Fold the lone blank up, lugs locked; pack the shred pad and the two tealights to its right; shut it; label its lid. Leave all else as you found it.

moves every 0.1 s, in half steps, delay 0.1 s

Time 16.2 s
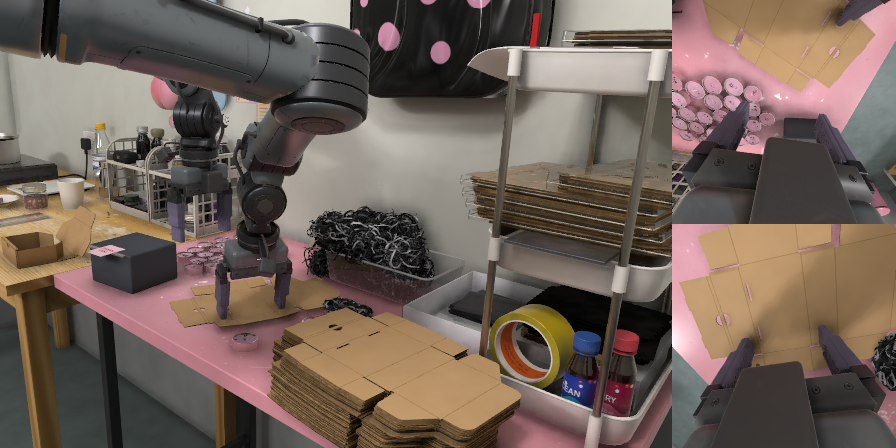C515 R468602477489597521588500548094e498503400 L440578506500600500435500424094e373478512

R463514471500480500500 L477506490
R448514461500474502500 L473508487
R446514457500474500500 L470508483
R448514459500474500500 L472508485
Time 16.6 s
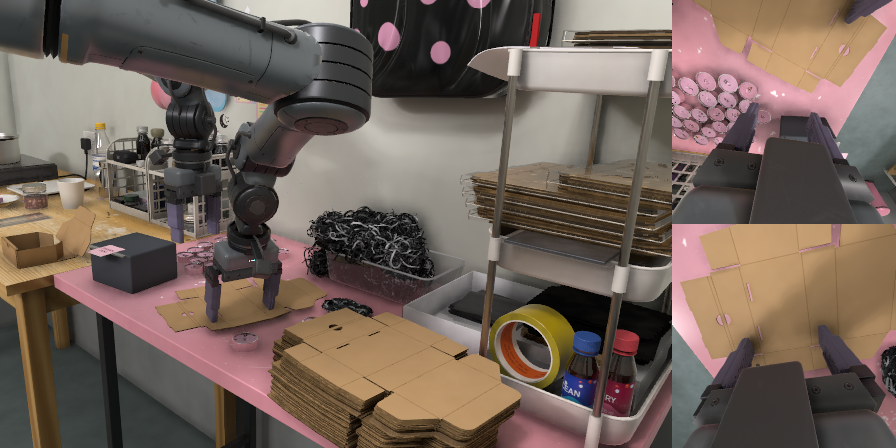C515 R462602474486597520582500558094e499503398 L437579505501600500435501424070e370479514

R450514459498474500500e500502500 L473508487
R448514459498474500500e498498504 L472508485
R450514463500476500500 L475506486
R467514473500486500500 L483504492
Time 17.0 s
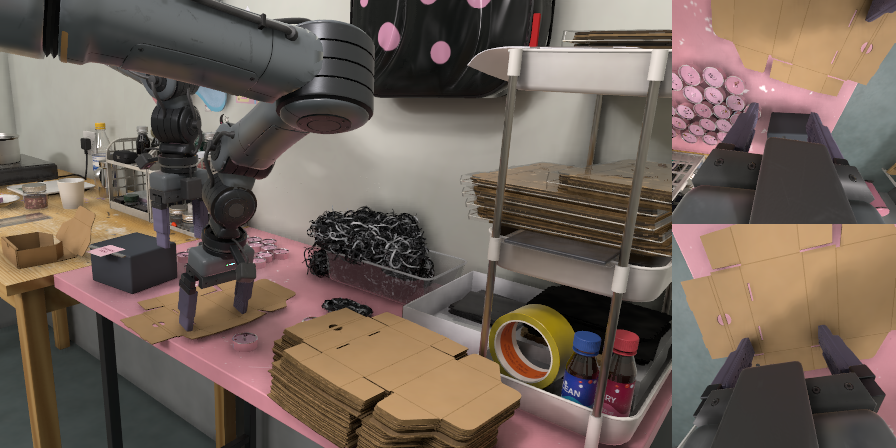C515 R453602467483597517570500572094e499502398 L431580502501600500435501424070e366479516

R484514483 L491502495
hold
hold
hold
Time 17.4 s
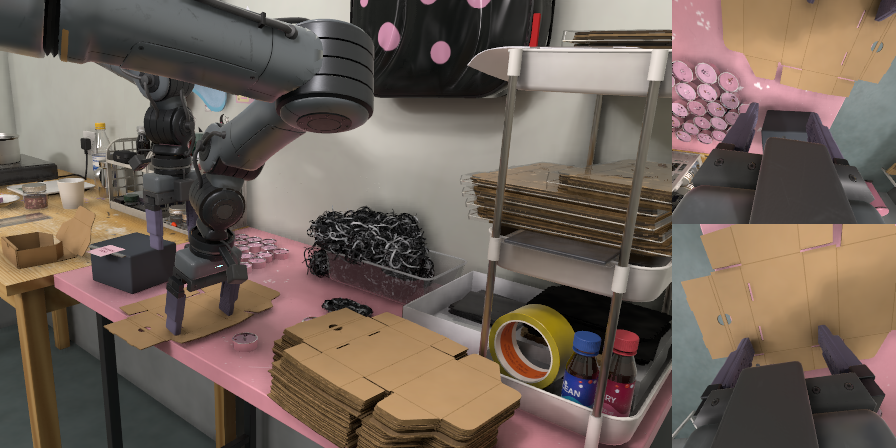C515 R449602465482597516565500576093e499502398 L429581501501600500435500424070e365479517

hold
L498502496
L497502494
hold
L496502496
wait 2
L500534498500506502500
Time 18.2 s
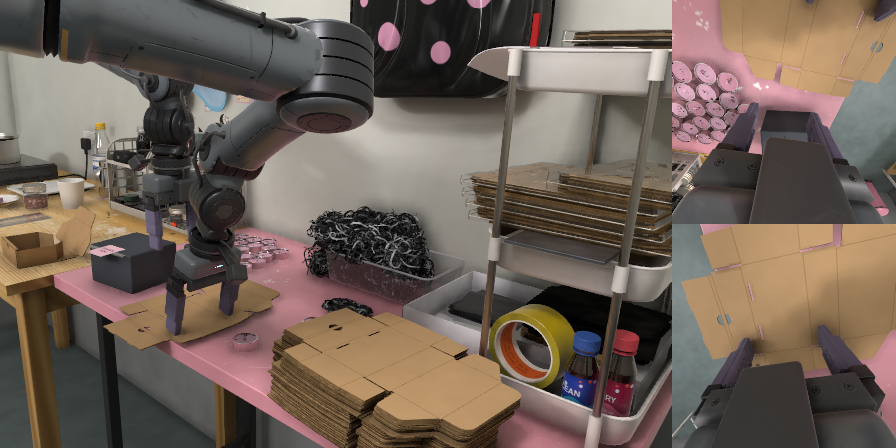C515 R449602465482597516565500576093e499502398 L429581501501600500435500424070e365480516

R495514492 L500566498500510502500
L500578496500510500500e521536492
L500574498500510500500
L500566500500508500500
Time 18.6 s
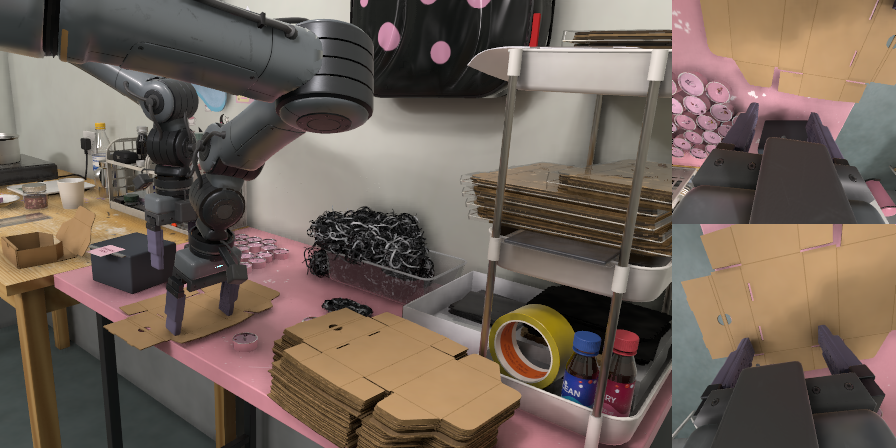C515 R449602465482597516565500576093e499502398 L430592501500600500431500428070e368485515

L498554498500504500500
L500530496
L503510492
L505502491
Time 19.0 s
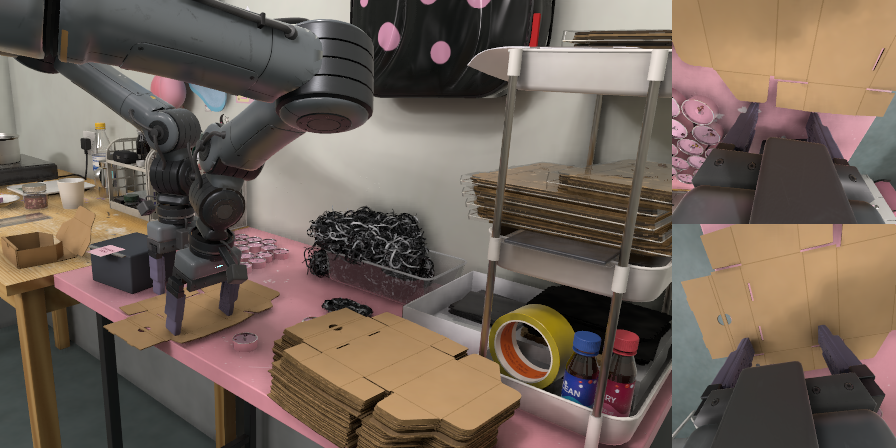C515 R449602465482597516565500576093e499502398 L430603501499600500428500430070e371492513

L507502491498502500500
L503496492
L505492491
L507486489498502498500
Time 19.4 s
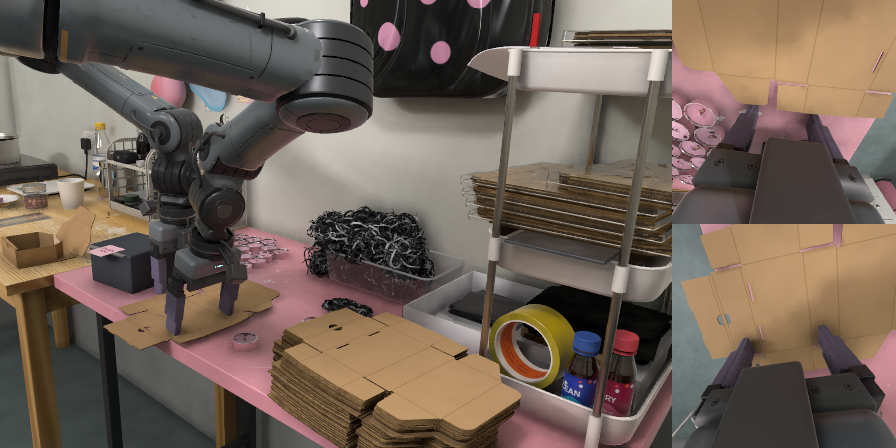C515 R449602465482597516565500576093e499502398 L431603501499600500428500431070e372492513

L509482487
R495514494500498500500 L514480483496496496500
L518482478493492495500
L527486471491490491500
